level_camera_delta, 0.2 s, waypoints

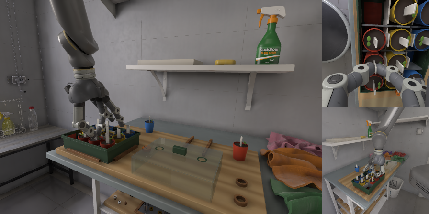R -215 189 515, 7 99 11, 47 -13 87, 0, tips 0 -12 175, 30 108 170, 0 9 177, -30 95 176. Base. Camera 294, 1 19 98, 100 -3 0

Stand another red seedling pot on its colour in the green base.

R500499500500500500500t500503499i500502498m500496499r500500500 B499500500
